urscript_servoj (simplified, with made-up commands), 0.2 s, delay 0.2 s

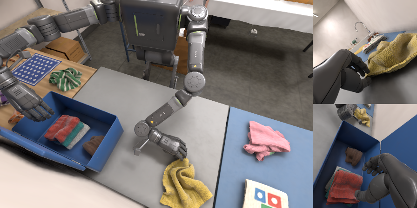R joints 95 41 -76 55 107 -83 -52, 604 -291 1012, -3 -8 -100, 40 91 -9, 53, tips 15 12 124, 21 80 126, 4 80 125, -12 81 121, -27 83 110. L joints 70 13 -94 54 14 -111 121, 602 283 803, 14 58 -80, -19 -78 -60, 9, tips 15 -35 124, 21 -58 125, 4 -59 125, -13 -58 122, -27 -60 109. Torso joints 265. Base. Camera 786 221 1514, -53 -14 -84, -25 97 0
right: servoj([1.6556, 0.7163, -1.3229, 0.9608, 1.8700, -1.4475, -0.9088])
right: rq_move(114)
right: set_thumb([0.015, 0.012, 0.124])
right: set_index([0.021, 0.080, 0.126])
right: set_middle([0.004, 0.080, 0.125])
right: set_ring([-0.012, 0.081, 0.121])
right: set_little([-0.027, 0.083, 0.110])
left: servoj([1.2223, 0.2201, -1.6479, 0.9340, 0.2509, -1.9358, 2.1105])
left: rq_move(232)
left: set_thumb([0.015, -0.035, 0.124])
left: set_index([0.021, -0.058, 0.125])
left: set_middle([0.004, -0.059, 0.125])
left: set_ring([-0.013, -0.058, 0.122])
left: set_little([-0.027, -0.060, 0.109])
set_torso([0.265])
set_base([0.000, 0.000, 0.0000])

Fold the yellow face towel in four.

right: servoj([1.6553, 0.7158, -1.3229, 0.9594, 1.8701, -1.4475, -0.9098])
right: set_middle([0.004, 0.081, 0.125])
right: set_ring([-0.012, 0.082, 0.121])
left: servoj([1.2341, 0.2926, -1.5655, 1.0156, 0.3168, -1.8927, 2.0832])
left: rq_move(189)
left: set_thumb([0.015, -0.027, 0.124])
left: set_index([0.021, -0.066, 0.125])
left: set_middle([0.004, -0.067, 0.125])
left: set_ring([-0.013, -0.067, 0.122])
left: set_little([-0.027, -0.069, 0.109])
set_base([0.000, 0.000, -0.0001])
